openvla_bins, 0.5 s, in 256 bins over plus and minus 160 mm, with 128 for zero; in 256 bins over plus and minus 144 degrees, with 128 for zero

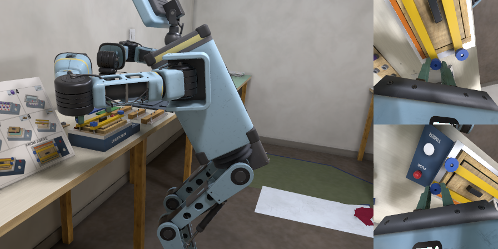R -340 -69 1315, -6 95 30, 41 29 -86, 24. L -402 -20 1140, -6 95 30, 58 28 -76, 25. Base. Camera 1250, 6 -95 -29

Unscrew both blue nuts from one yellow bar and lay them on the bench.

128 128 128 130 88 115 44 128 128 129 130 87 115 41 128 128 128
